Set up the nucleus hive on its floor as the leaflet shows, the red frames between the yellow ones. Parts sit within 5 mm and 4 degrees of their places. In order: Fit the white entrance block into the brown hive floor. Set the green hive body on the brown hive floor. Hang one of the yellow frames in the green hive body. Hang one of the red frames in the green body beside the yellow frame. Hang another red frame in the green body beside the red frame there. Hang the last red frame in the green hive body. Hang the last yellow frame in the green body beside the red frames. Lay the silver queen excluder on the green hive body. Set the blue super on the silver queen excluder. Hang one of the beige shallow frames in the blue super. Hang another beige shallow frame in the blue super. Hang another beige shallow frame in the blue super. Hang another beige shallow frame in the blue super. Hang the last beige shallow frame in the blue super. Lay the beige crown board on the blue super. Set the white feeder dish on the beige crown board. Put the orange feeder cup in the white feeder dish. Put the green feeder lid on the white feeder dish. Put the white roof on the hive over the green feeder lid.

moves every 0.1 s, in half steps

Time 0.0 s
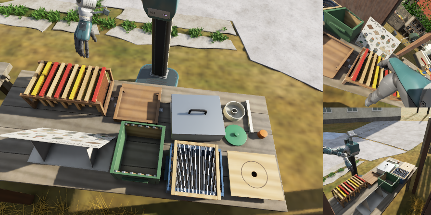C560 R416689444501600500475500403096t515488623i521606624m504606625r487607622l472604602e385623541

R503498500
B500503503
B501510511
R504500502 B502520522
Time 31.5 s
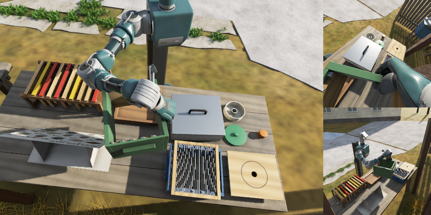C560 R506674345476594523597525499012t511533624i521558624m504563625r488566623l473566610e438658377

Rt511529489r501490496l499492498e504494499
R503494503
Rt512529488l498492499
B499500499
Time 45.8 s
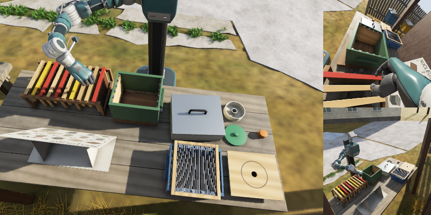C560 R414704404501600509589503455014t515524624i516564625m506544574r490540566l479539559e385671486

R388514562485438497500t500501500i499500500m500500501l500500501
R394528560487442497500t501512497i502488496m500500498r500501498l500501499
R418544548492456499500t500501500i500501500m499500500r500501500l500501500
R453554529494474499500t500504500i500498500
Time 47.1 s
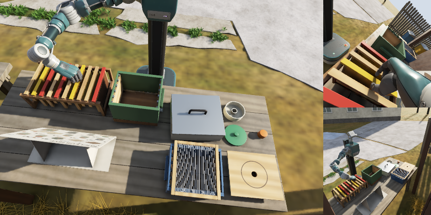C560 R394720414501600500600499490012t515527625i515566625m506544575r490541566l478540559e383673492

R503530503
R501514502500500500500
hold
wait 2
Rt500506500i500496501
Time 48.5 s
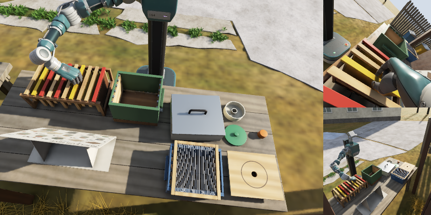C560 R393723414501600500600499491004t515533624i516560626m506544572r490540563l479540557e383675492

Rm500500497r500500497l500500498
Rt501518494m500500497l500500498
Rm500500497r500500497l500500498
Rm500500497l500501498
R503494503t502518494m500500497r500500497l500501498
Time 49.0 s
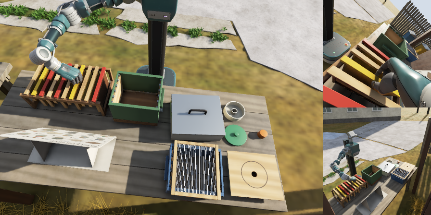C560 R393723414501600500600499491004t515533625i516560626m506544568r491540560l479540554e383675492

R503488503
R503476500m500500497r499501498l500501498
R503462500
R504448502
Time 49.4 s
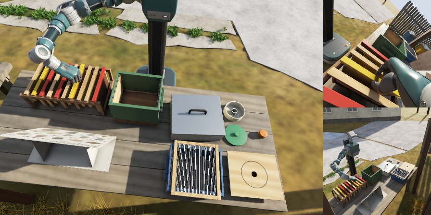C560 R393720414501600500600499491004t515533625i516560626m506544565r490541557l478541552e383674492

R503432503m500501498r500501499l500501499
R503416503
R503402500
R507396499500502500500r500501499
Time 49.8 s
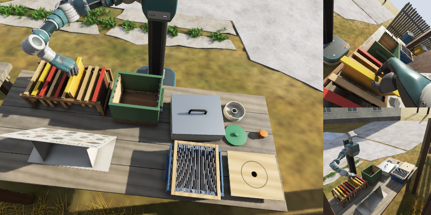C560 R393704414500600500600500491005t515533625i516560626m506545563r490542556l478542551e382669491

R512390498500504500500e505464481
R519394495500508500500e506464479
R528402493500512500500e507470481
R538416486500518500500e507474481
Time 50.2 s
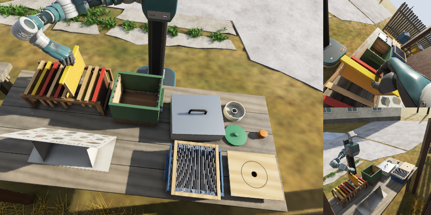C560 R396686413501600500599499487005t515533625i516560626m506545562r490543556l478542551e383663488

R546430483500522500500
R556444479500528500500
R563458476498532501500
R570470475498536501500
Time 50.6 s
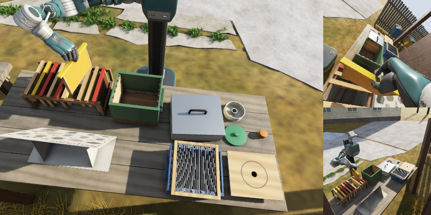C560 R407672409500600500595500468005t515533625i516560626m506545562r490543556l478542551e384660486

R572484474500538500500
R572492474499540498500
R571496472499540498500
R572496474500540500500
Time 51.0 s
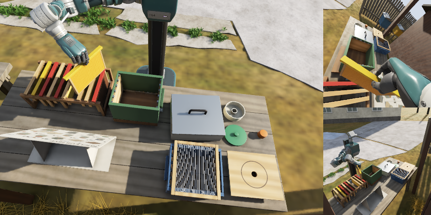C560 R419670404500600500584500446005t515533625i516560626m506545562r490543556l478542551e385660484

R573496472500540500500
R573496472497540500500e510494481
R571496472497540500500e512490480
R569496474500540500500
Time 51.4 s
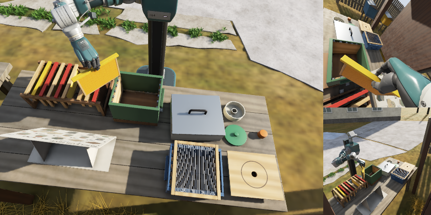C560 R435670397500600500563500423005t515533625i516560626m506545562r490543556l478542551e387659480

R569496474500540500500
R572498474500538500500t503518494i502483494
R572496474497538500500
R572496474497540500500
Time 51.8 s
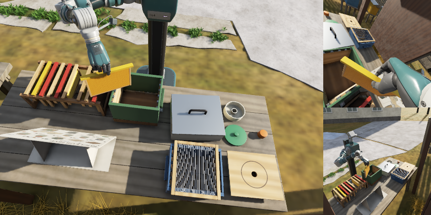C560 R447671392500600501543500410005t516533625i515561626m506545562r490543556l478542551e393657472

R573496472498540501500
R573496472500540500500
R571496472500538500500e553478451
R565496475500534500500
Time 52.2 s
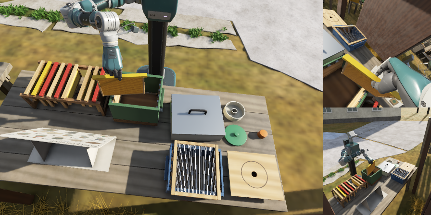C560 R463671385500600500513500401005t517533625i515561626m506545562r490543556l478542551e403654461

R557494478498530501500
R548496483500526500500
R539496488500520500500
R529496491499514498500
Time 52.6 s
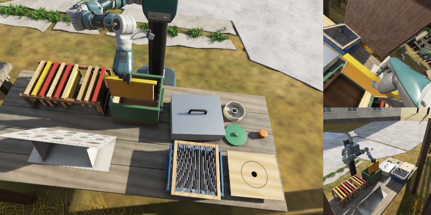C560 R473671381500600501495501400005t517533625i515561626m506545562r490543556l478542551e413651454

R522496495497510500500
R513498497498506501500
Rt501519493
hold
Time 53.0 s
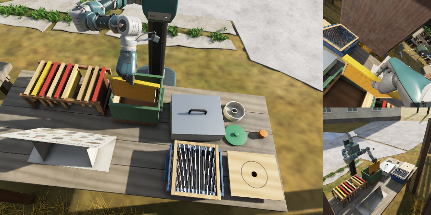C560 R476671379500600500490500401004t517533625i515561626m506545562r490543556l478542551e416650452

hold
R501522507500498500500e487510506
R499550508500496500500e479526510
R499584506500496500500e478544511
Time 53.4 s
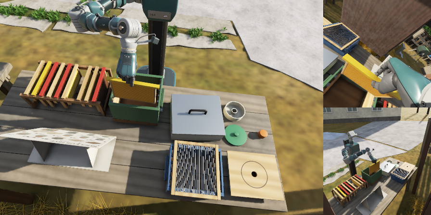C560 R476675380500600500491500400004t516534624i515561626m506545562r490543556l478542551e414652453

R501604502e485552507
R503614500e491558508
R503612503e494560508
R503598503t500518494i503481494e492546509
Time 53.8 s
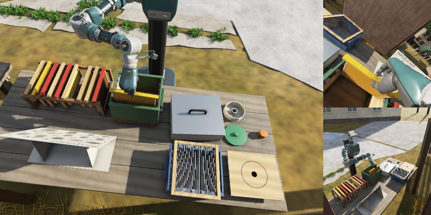C560 R476698380500600500492500400004t516534624i515561626m506545562r490543556l478542551e412663454

R503586503
R501558502
R501534502
R503514503
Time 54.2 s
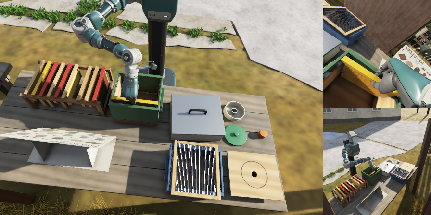C560 R475712380500600500492500400004t515534624i515561626m506545562r490543556l478542551e411670456

hold
hold
R503494500
R504492499
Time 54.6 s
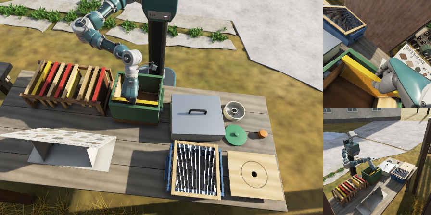C560 R476713380500600500492500400004t515534624i515561626m506545562r490543556l478542551e411670456

R504496499
R504502502
hold
hold
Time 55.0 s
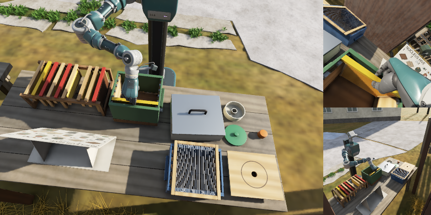C560 R476713380500600500492500400004t515534625i515561626m506545562r490543556l478542551e411670455

R503498500
hold
hold
Rt500497499i502503500l501500500
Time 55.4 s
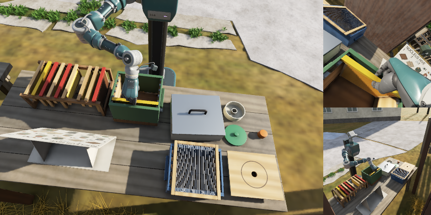C560 R476713379500600500492500400004t515533625i515561626m506545562r490543556l478542551e412670455

Rt500493499i501503500
hold
R503500500t500491500
Rt500497501
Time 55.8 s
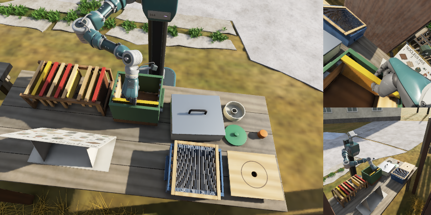C560 R476713379500600500492500400012t515526624i517561626m506545562r490543556l479542551e412670455

Rt500500501
Ri500501500
Rt499502500
hold
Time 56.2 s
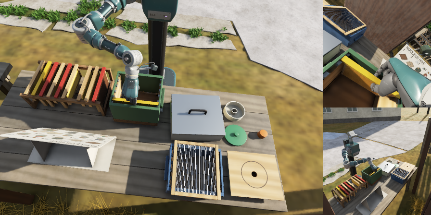C560 R476713379500600500492500400012t515526625i517560626m506545562r490543556l479542551e412670455

Ri500502501
Rt500501500
Ri500501500
hold
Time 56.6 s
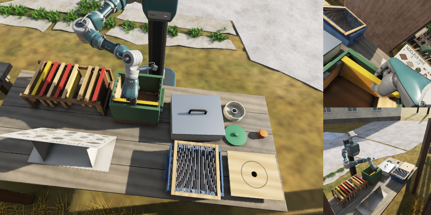C560 R476713379500600500492500400011t514527625i517561626m506545562r490543556l479542551e412670455

R501494502
R500482503
R495458507500496500500
R487438513500488500500
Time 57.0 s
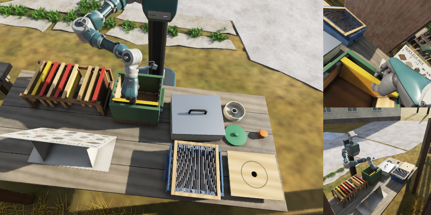C560 R476710380500600500493500400011t514527625i517561626m506545562r490543556l479542551e411669455

R468446524500472500500
R444472536500454500500
R429492546500442500500e423492573
R428496548500438500500
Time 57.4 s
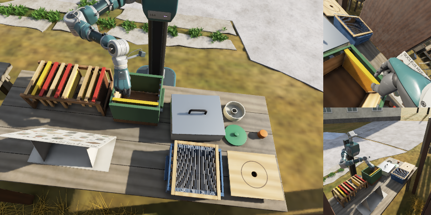C560 R467703385500600500515500401011t514527625i517561626m506545562r490543556l479542551e399666466

R432496546501438502500
R434498545503438500500
R434498542502438499500
R432498544500436500500
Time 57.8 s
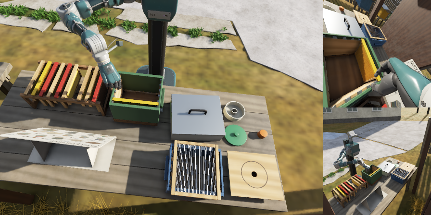C560 R451702395500600500560500420011t514527625i517561626m506545562r490543556l479542551e388666479

R432498544500436500500
R434496545501438502500
R434500545501438502500
R432504546500438500500
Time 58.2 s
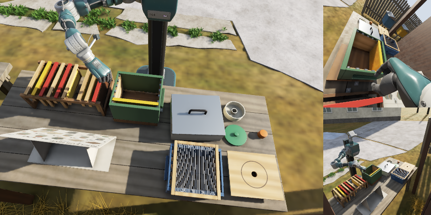C560 R439702402500600500585500448011t514527625i517561626m506545562r490543556l479542551e384667487

R434528545500440500500
R438554541501446502500
R456566529501462502500
R479562515501480502500e501512502
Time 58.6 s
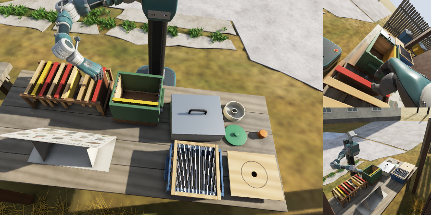C560 R424711411500600499599499487011t514527625i517561626m506545562r490543556l479542551e383670490

R495542507501492502500
R501518504
hold
hold
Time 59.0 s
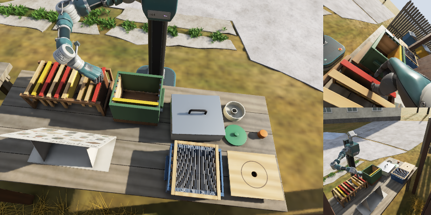C560 R423716412500600500600500491011t514527625i517561626m506545562r490543556l479542551e383670490

R503512500499500498500t501503500i499503500m500499505r500498505l501498504
R504524499t501500500i498505500m500498511r500498510l501497508
R504530502
R504526502m500500507
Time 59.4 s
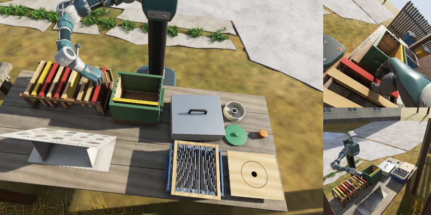C560 R424720412501600500600499491011t515528625i515566626m506543571r490540564l479539558e384672490

R503514503m500500502r500500502l500500502
R501504502m500501501
hold
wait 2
Rt500506500i501493500
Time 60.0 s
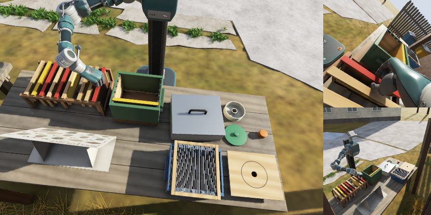C560 R424722412501600499600499490013t515527624i515566626m507544574r490540566l479539560e384673490

hold
Ri501493500
Rt500501499
Rt501505498i501493498r500500499l500500499
Rt501511497i502488496m500500497r500500497l500500497
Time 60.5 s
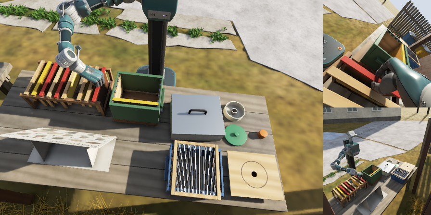C560 R424722412501600499600499491007t515531625i516561626m507544574r490540566l479539560e384673490

Rt501514496i502486495
Rt501514496m500500497r500500497
Rt501514496m500500497r500500497l501501498
Rm500500497l501501498
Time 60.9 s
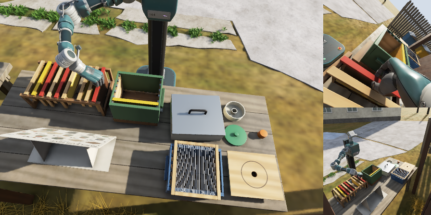C560 R424722412501600499600499491005t515531624i516559626m507544570r490540562l479540556e384673490

Rm500500497r500500497l501501498
Rm500500497r500500497l500500498
hold
R503494503m500500497r500501497l500500498
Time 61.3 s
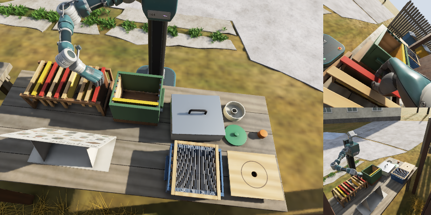C560 R424722412501600499600499491005t515531624i516559626m507544567r490540559l479540554e384673490

R503488503
R501476502m500500497l500501498
R503464500
R503448500m500501498r499501499
